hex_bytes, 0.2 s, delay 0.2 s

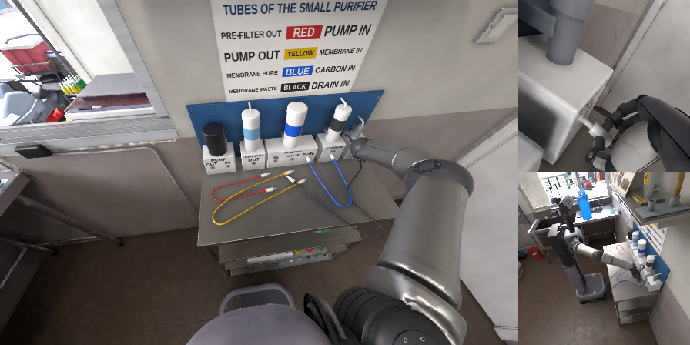R 439 575 528, -5 92 39, 99 0 14, 1, tips 15 31 89, 15 51 91, 5 38 53, -9 37 47. Base. Head -8 52. Camera 607, 0 79 61, 100 0 0

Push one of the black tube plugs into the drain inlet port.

8388007F381D7FD7C4FFF800800800800800800800800800800800800800800800800800
